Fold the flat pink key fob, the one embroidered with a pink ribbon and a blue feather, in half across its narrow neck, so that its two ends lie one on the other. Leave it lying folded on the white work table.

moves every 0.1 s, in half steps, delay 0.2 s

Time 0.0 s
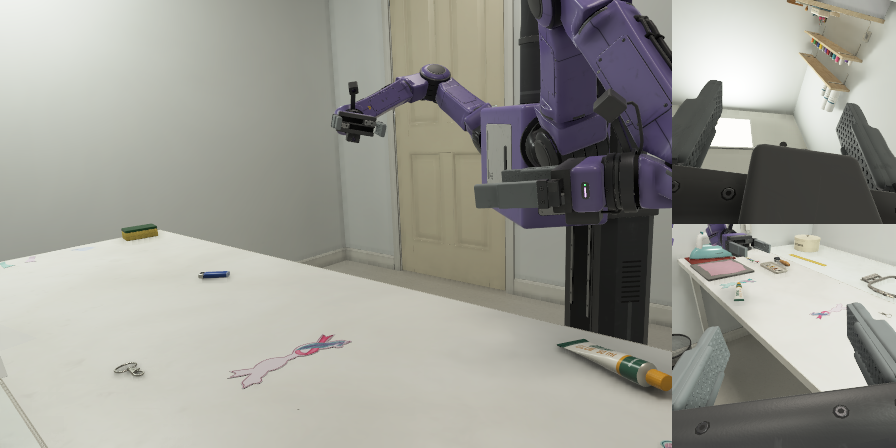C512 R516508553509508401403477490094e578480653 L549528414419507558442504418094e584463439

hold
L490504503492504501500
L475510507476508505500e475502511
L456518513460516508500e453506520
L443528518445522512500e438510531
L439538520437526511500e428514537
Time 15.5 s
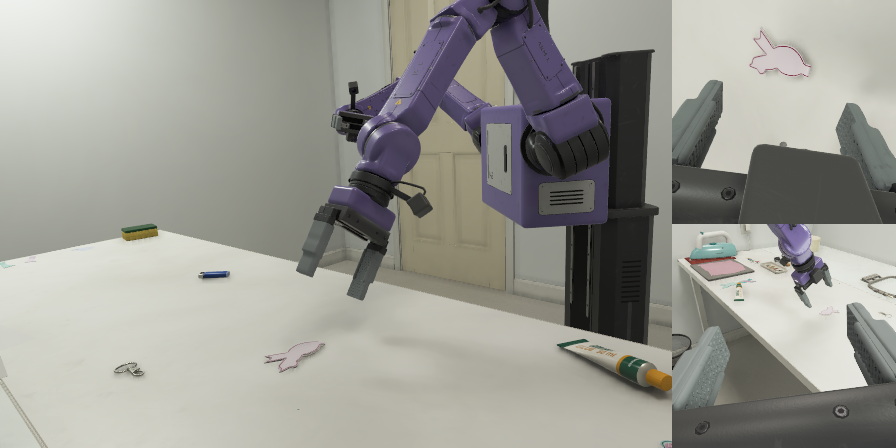C512 R516508553509508401403477490094e578480653 L495558420457585469564553555094e571456474

L503488480512502487500
hold
hold
hold
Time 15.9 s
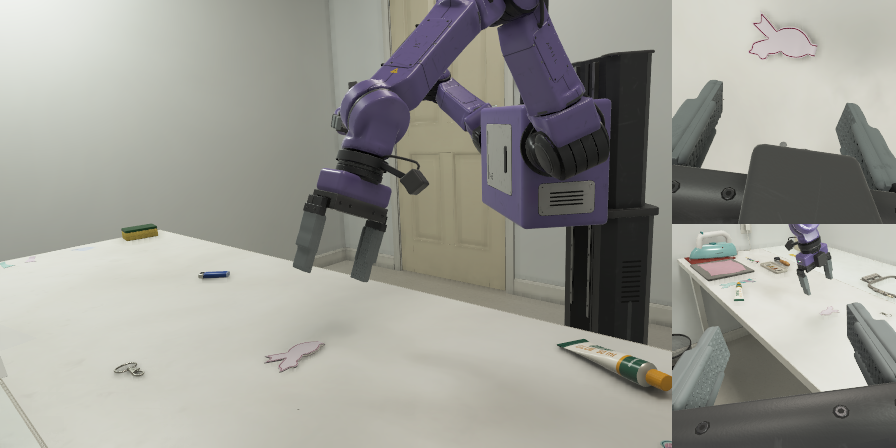C512 R516508553509508401403477490094e578480653 L496553414468593483571536561094e571457466

hold
hold
hold
hold
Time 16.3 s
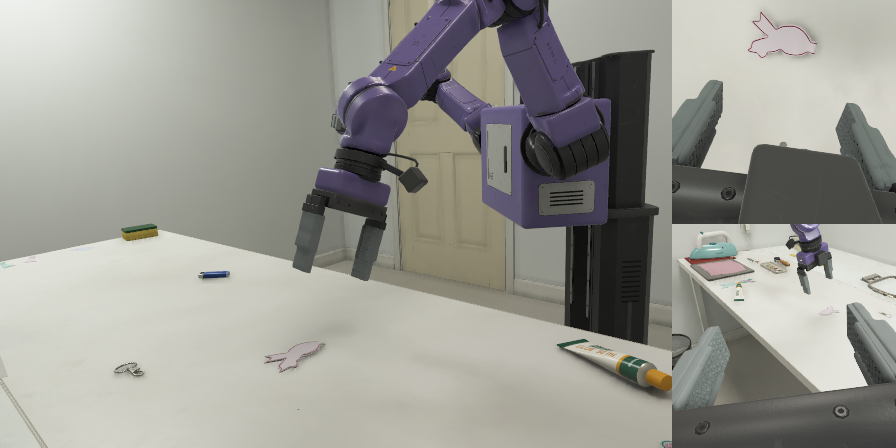C512 R516508553509508401403477490094e578480653 L496553414469594483571535561094e571458466

hold
hold
hold
hold
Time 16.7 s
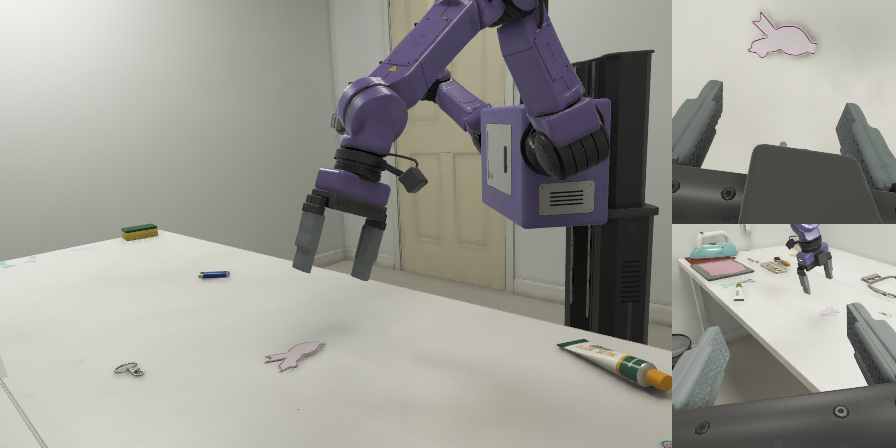C512 R516508553509508401403477490094e578480653 L496553414469594483571535561094e571458466

done
